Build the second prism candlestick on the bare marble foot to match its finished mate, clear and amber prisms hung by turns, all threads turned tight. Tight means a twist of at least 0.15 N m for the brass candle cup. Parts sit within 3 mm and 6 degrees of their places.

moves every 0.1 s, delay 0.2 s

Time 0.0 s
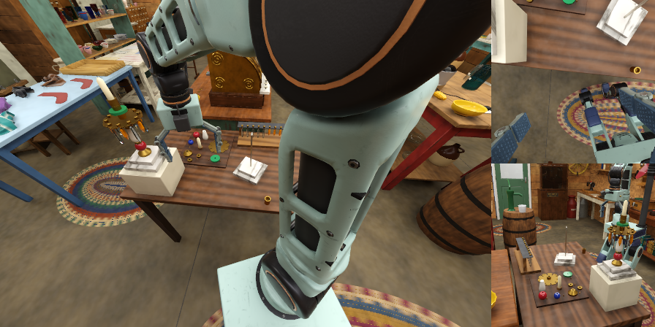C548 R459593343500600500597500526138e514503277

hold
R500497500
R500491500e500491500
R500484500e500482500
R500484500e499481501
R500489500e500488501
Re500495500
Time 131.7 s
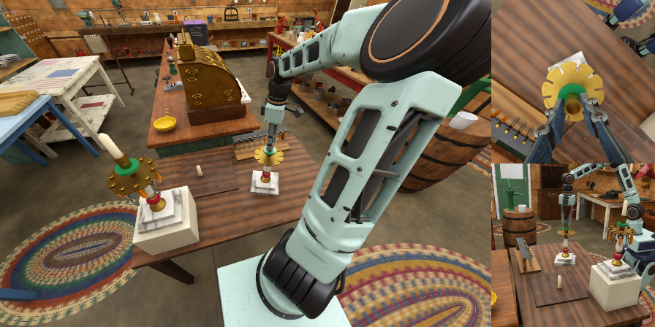C548 R526613380500600500451500413027e545511301

R500500499500533500500
R500500499500531500500e496498500
R499500500500519500500
hold
hold
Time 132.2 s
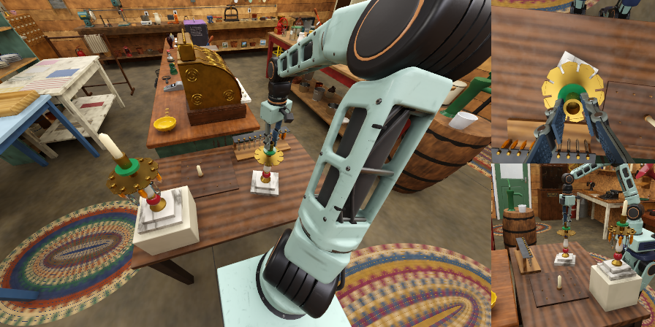C548 R526614380500600500417500445027e542510301

R500500499500501500511
hold
hold
hold
R500500501500496500500
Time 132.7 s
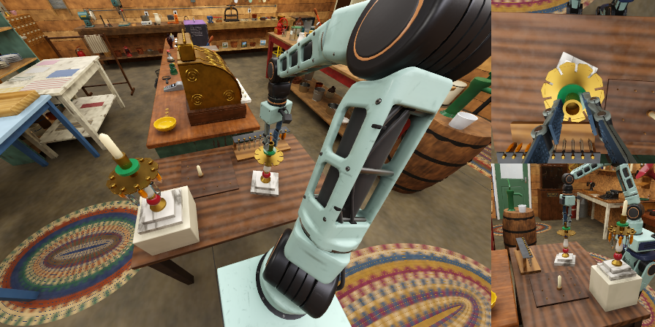C548 R526614380500600500416500446038e541510301

R500500500500475500500
R500500500500454500500
R501500500500444500500e515505502
R500500500500443501500
R501500500500444501500
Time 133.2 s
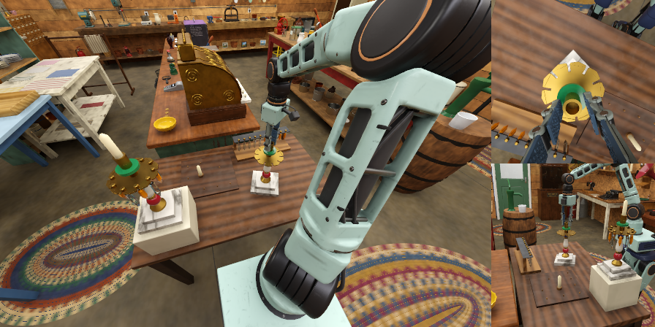C548 R526614380501600500460500408038e545511301

R500500500500447500482e517507504
R500500500500467500500
hold
R500500500499498500500
R499500500499504500500
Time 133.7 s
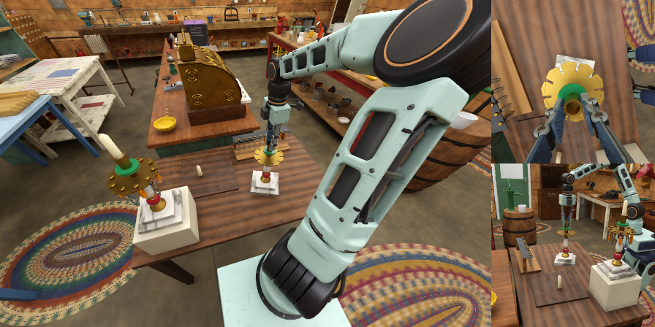C548 R526614380500600500531500405028e552514302

R499500500500525500500
R500500500500546499490
R500500500500555499500e484494497
R500500500500553499500
R500500500500534500500
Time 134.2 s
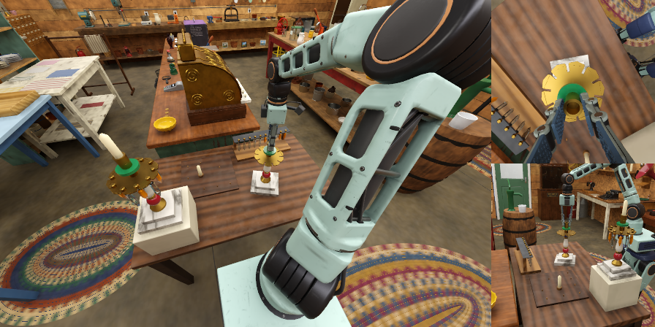C548 R526614380500600499474499403027e546512302

hold
R500499499500502500500
hold
hold
hold
R500499499500508500500
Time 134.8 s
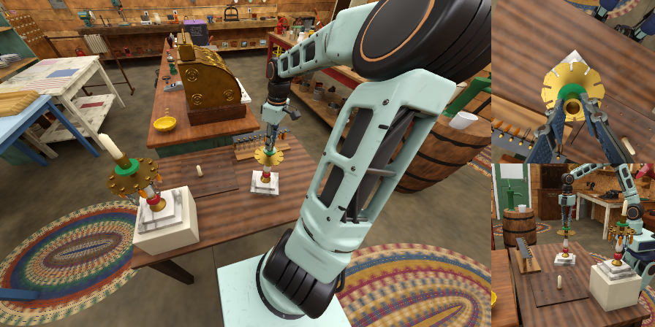C548 R526614380500600499447500415027e544511301

R500499499500516500500
R501499499500518500500
R501500499500495500500
hold
hold
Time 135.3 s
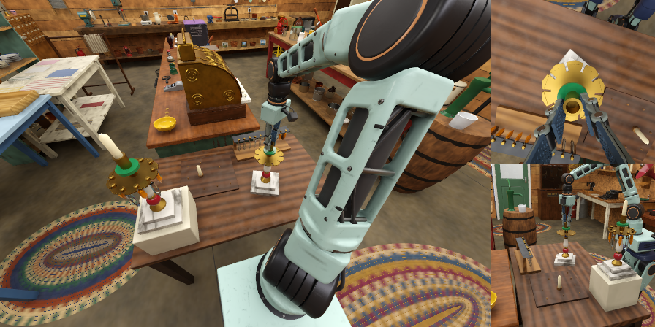C548 R526614380500600500438500421027e543511301

hold
hold
R499500500500512500500
R499500500500524500500
R500500499499530500500e496499500
R500500499500528500500
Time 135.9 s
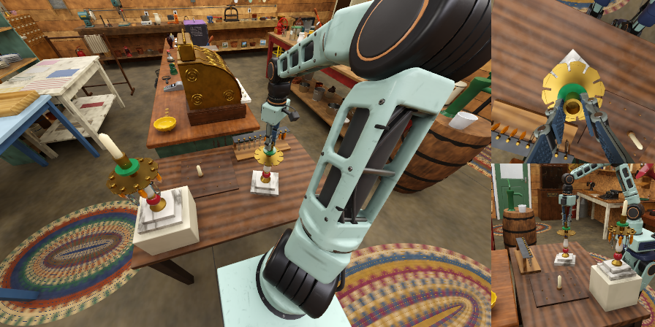C548 R525614381500600500432500427027e541510301

R499499499500518500500
R499499500
hold
hold
R499499500500500500517
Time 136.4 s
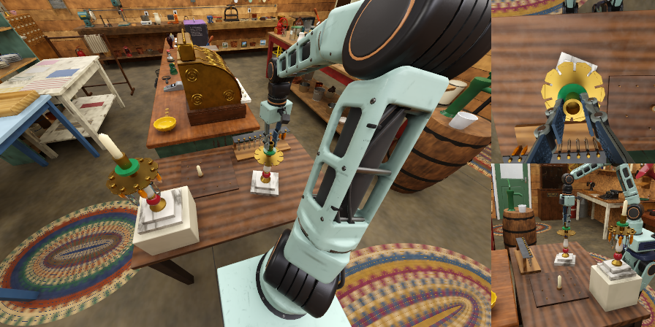C548 R526614380500600500412500452027e540510301

hold
hold
hold
hold
hold
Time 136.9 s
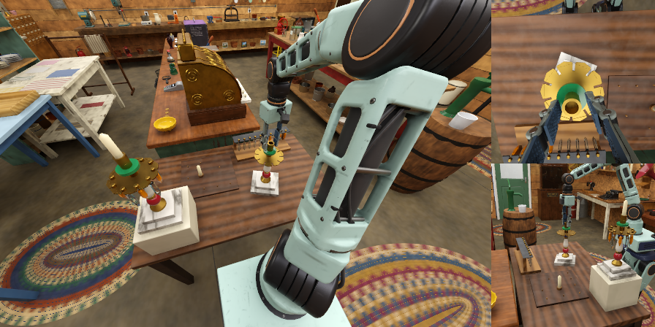C548 R525614381500600500412500452044e540510301

R500496500
R500487500
R500481500500498500500
R500481500500495500500
R500483504500491500500
R500487508500486500500
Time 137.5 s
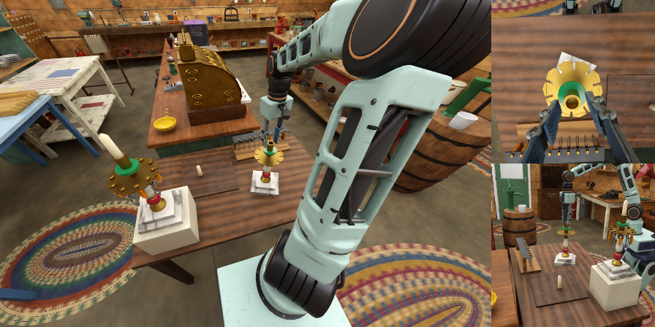C548 R525608381500600500413500450044e539509299

R500492511500482500500e509506509
R499495513500481500500
R499498514500482500500
R498500514500482500500
R498502513500482500500
